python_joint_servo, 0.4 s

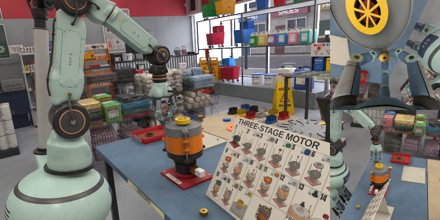R joints 2 -3 125 0 50 -165, 331 -9 1043, -1 0 -100, -96 28 1, 23, tips 0 -20 147, 16 9 147, -17 10 147. Torso joints 273. Base. Camera -186 -898 1327, 50 83 -24, 85 -53 -8
arm.servo_j([0.027, -0.052, 2.184, 0.005, 0.877, -2.885])
arm.gripper.move(0.023)
arm.move_thumb(0.000, -0.020, 0.147)
arm.move_index(0.016, 0.009, 0.147)
arm.move_middle(-0.017, 0.010, 0.147)
torso.move(0.273)
base.move(0.000, 0.000, 0.000)

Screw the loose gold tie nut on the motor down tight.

arm.servo_j([0.029, -0.052, 2.185, 0.009, 0.876, -2.511])
arm.gripper.move(0.005)
arm.move_thumb(0.000, -0.002, 0.138)
arm.move_index(-0.004, -0.002, 0.135)
arm.move_middle(0.003, -0.002, 0.135)
